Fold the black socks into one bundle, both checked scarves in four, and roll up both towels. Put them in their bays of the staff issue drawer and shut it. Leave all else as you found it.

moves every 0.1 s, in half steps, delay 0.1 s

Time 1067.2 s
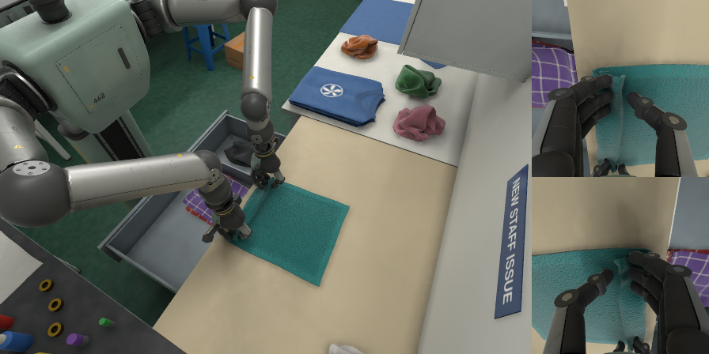C553 R473695343511599498412511547018t500482645i523521647m500518646r477521647e413585307 L496694386508599493588489453019t500518645i523480646m500482645r477480646e491583454

R504502498494502489500t500496500i500505500m500504500r500505500 L504504498494500489500t500504500i500493501m500495500r500492501
R504502498494500489500t500497500m500503500 L502504499494500489500t500504500i500494501m500496501r500493501
R504502498495500491500t500496500i500504500m500504500r500504500 L502504499495500491500t500504500i500494501m500496501r500493501
R504502498495500491500m500504501 L502506499495500491500t500504500i500494501m500496501r500493501
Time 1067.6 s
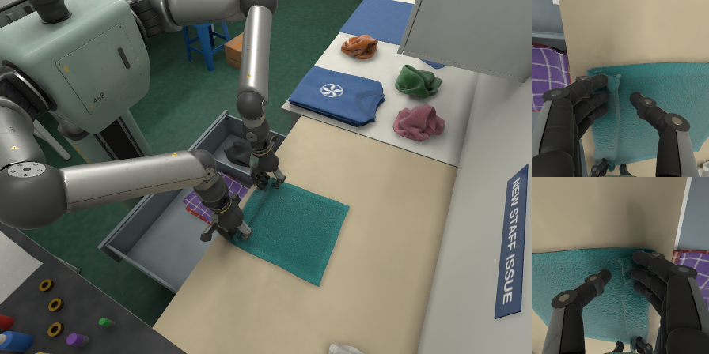C553 R474695342518598494414519547027t500478645i523525647m500523646r477525646e412585306 L497694385515598489587481454028t500522645i523475646m500477646r477475646e491583455

R505504497495500491500t500496500i500504500m500505501r500503501 L504506498495500491500t500504500m500496501
R505504497496500493500 L504508498496500493500m500497501
Ri500501500
Rr500499500 Li500499502r500498502
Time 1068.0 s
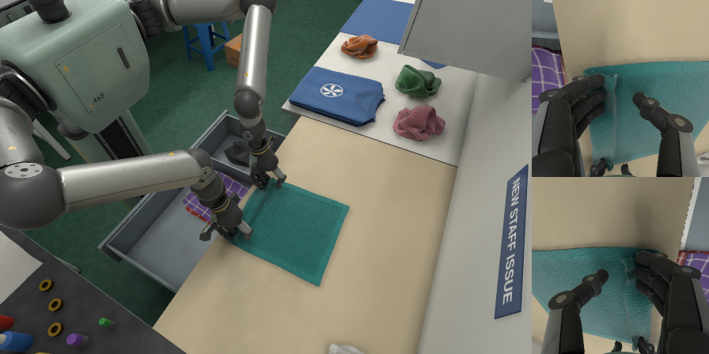C553 R474694342523597491415524546034t500475645i523529646m500527646r477528647e411584306 L498693385520597486586476455036t500526645i523471646m500473646r477471646e492582456

Rt500499500i500499500m500501500 Li500500502m500500501r500499502
Ri500498500r500498500 Li500501502r500500502
R501504497i500497500m500500501r500498500 L502508499i500502501m500501501r500500501
R501498497499500503500r500497500 L502504499501500502500r500501501
R502492499501500506500i500499501r500498500 L502496499503500505500t500499500i500503500m500502500r500502500e497492490
R502488499505500509500t500502499i500501500r500499500 L502490499504502507500r500503500
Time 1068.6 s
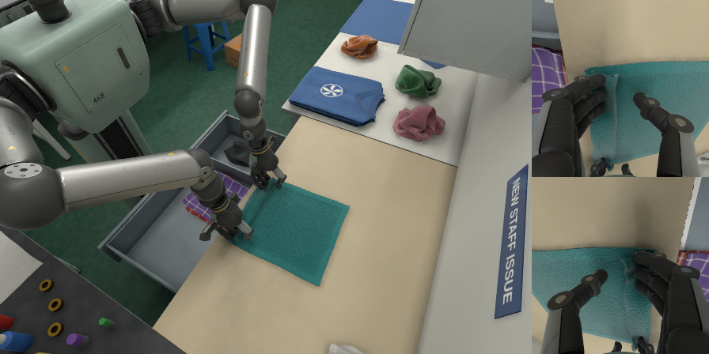C553 R475694342522597492415523546035t500474645i523527646m500526647r477527647e411584306 L498693385519597487586477455036t500527645i523472647m500473647r477472647e492582456

R502484499505500509500t500500499i500498500m500498500r500498500 L502486499504502507500i500503499m500502499r500503499
R500480500505500509500 L500484500504500507500i500503499m500502499r500503499
R496480502505500509500t500499500 L496482502505500509500i500502499m500501500
R491488509504500507500 L487488505505500509500r500501500
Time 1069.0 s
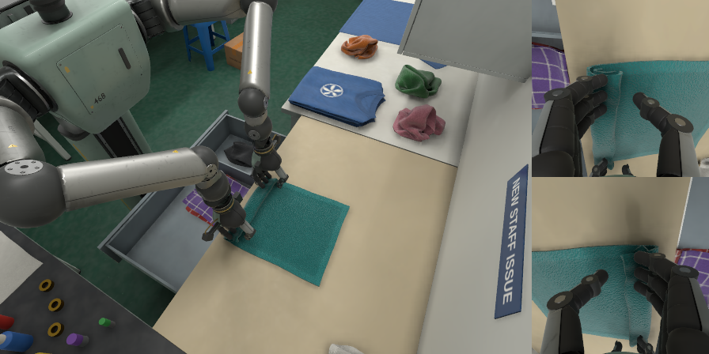C553 R475691341515599495413516547034t500474644i523526646m500526647r477525647e412582306 L498691384513599490587484454033t500526645i523475647m500475646r477475647e491580455

R483496516504500507500 L480494506504500507500
R479498520504500507500 L474498507506500506500
R479498520504500507500t500501500 L474498507506500506500
R481498519504500507500 L472498508504500507500
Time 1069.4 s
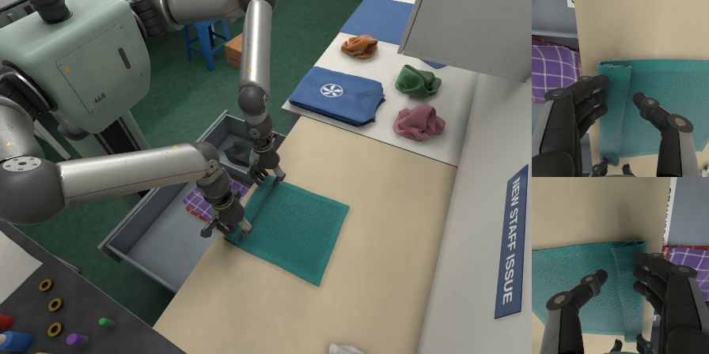C553 R472689344510599498413510547034t500474645i523525646m500525647r477524647e412582307 L495689386507600494588491453033t500526645i523476646m500475647r477476647e491579454

R481498519505500509500 L472498508504500507500
R481498519504498507500 L475498509504500507500
R479498520504498507500 L474498507504500507500
R479498520504500507500 L474498507504500507500
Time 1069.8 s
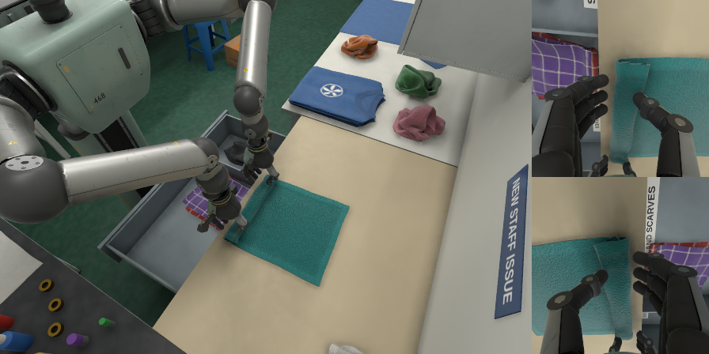C553 R468689348504600501412503547033t500474645i523525646m500525647r477524647e413582308 L489689387502600497588497453033t500526645i523476646m500475647r477476647e491579454

R483498518504500507500 L474498507504500507500
R488500511503500505500 L485498506503500505500
hold
hold
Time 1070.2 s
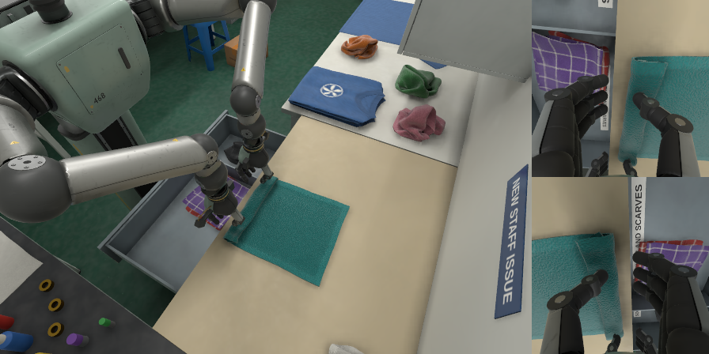C553 R465689352499600503412498547033t500474645i523525646m500525647r477524647e413582308 L485689388497600499588502453033t500526645i523476646m500475647r477476647e491580454

hold
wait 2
R500498500 L497500499
hold
R500498500
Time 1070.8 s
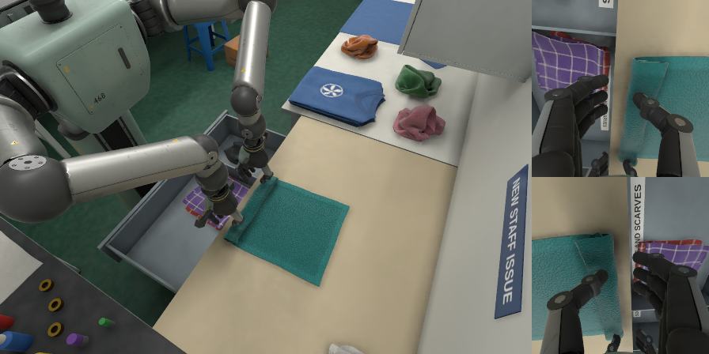C553 R465689352499600504412498547033t500474645i523525646m500525647r477524647e413583308 L485689388497600499588502453033t500526645i523476646m500475647r477476647e491580454

hold
hold
R500504500 L502502499
R502508499 L505508497
R502512499 L505512497
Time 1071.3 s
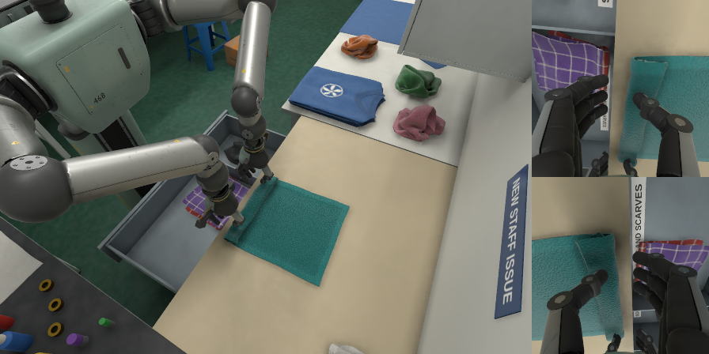C553 R465690351499600504412498547033t500474645i523525646m500525647r477524647e414583308 L485689388497600499588502453033t500526645i523476646m500475647r477476647e491580453

R504512498 L505512497
R504512498 L505510497
R502510499 L505510497
R500508500 L504508498
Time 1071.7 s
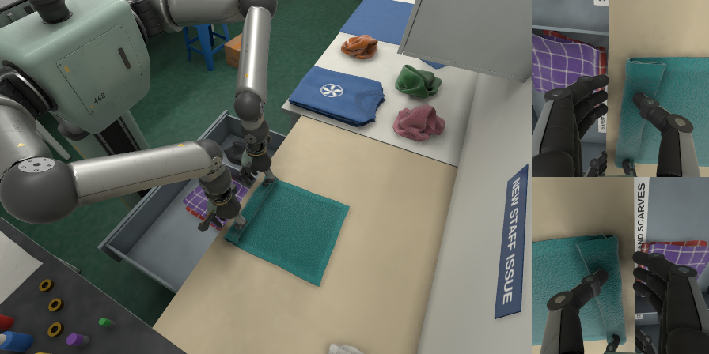C553 R466693351499600504412497547033t500474645i523525646m500525647r477524647e414585309 L487692387497600499588502453033t500526645i523476646m500475647r477476647e491582452

R500506500 L500506500
R500506500 L498506501
R498506501 L498508501
R498506501 L498506501
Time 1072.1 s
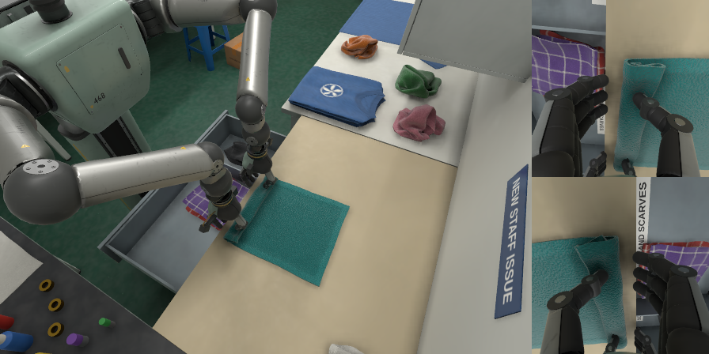C553 R467695351499600504412498547033t500475645i523525646m500525647r477524647e415586309 L487694387497600499588502453033t500526645i523476646m500475647r477476647e491583451

R498506501 L498506501
R498508501t500499501 L498508501
R498508501 L498508501
R493506504e505500504 L493508504
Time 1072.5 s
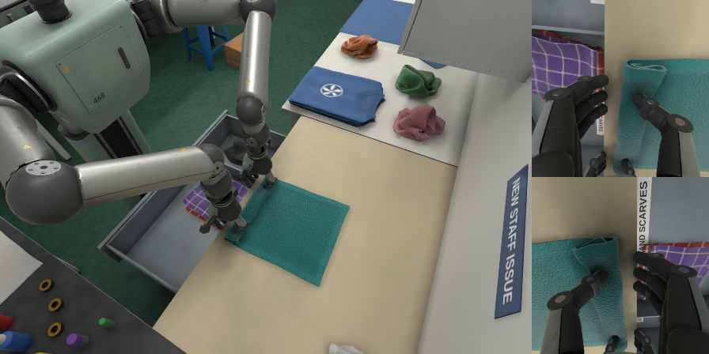C553 R467696351500600503412498547032t500475644i523525646m500525647r477524647e415587309 L487695387497600499588502453032t500525645i523476646m500475647r477476647e491584451

R488504507 L488506507
R486506508 L484506508
R484506508 L482506509
R482504509 L481506510
